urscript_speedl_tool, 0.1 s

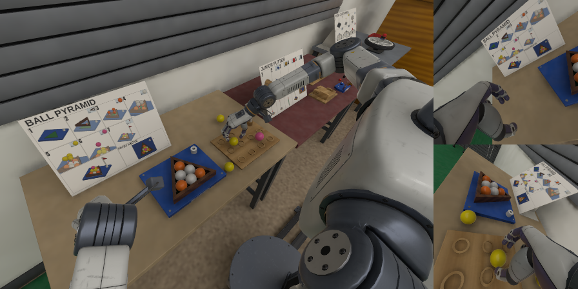R 118 639 635, 0 100 0, -98 0 -20, 49, tips 15 15 124, 24 79 126, 6 79 125, -10 40 66, -22 39 59. L -216 498 180, 0 100 0, 80 0 -60, 50, tips 15 -14 124, 23 -79 125, 6 -79 125, -10 -40 66, -21 -39 60. Base. Camera 691, 4 74 67, 100 -6 0

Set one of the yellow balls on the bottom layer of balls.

speedl(in_tool([0.001, 0.000, 0.054, 0.00, 0.00, 0.00]), a=5) # right
rq_move(121) # right
set_thumb([0.000, 0.000, 0.000]) # right
set_index([0.000, 0.000, 0.000]) # right
set_middle([0.000, 0.000, 0.000]) # right
set_ring([0.000, 0.000, 0.000]) # right
set_little([0.000, 0.000, 0.000]) # right
speedl(in_tool([0.000, 0.000, 0.000, 0.00, 0.00, 0.00]), a=5) # left
rq_move(122) # left
set_thumb([0.000, 0.000, 0.000]) # left
set_index([0.000, 0.000, 0.000]) # left
set_middle([0.000, 0.000, 0.000]) # left
set_ring([0.000, 0.000, 0.000]) # left
set_little([0.000, 0.000, 0.000]) # left
set_base([0.000, 0.000, 0.00])
